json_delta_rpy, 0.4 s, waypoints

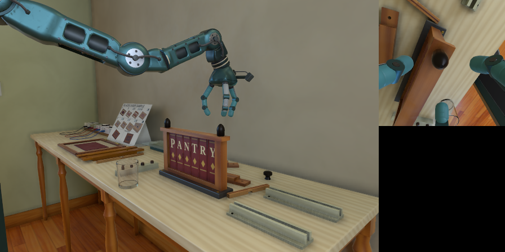R 612 308 295, -7 -10 -99, -74 -66 12, 76, tips 0 -47 153, 40 23 152, -39 23 152. Base. Camera 600 -591 364, -11 99 -13, 99 11 -2

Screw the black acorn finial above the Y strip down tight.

{"arm": {"position": {"x": -35.3, "y": -22.5, "z": 11.8}, "rotation": {"roll": 7.4, "pitch": -12.9, "yaw": -0.5}, "grip": 0.54, "thumb": {"thumb_x": 0.0, "thumb_y": -1.8, "thumb_z": 0.0}, "index": {"index_x": 1.8, "index_y": 1.6, "index_z": -0.1}, "middle": {"middle_x": -1.9, "middle_y": 1.6, "middle_z": -0.1}}, "base": {"forward": 0.2, "left": 0.0, "turn_left": 0.0}}
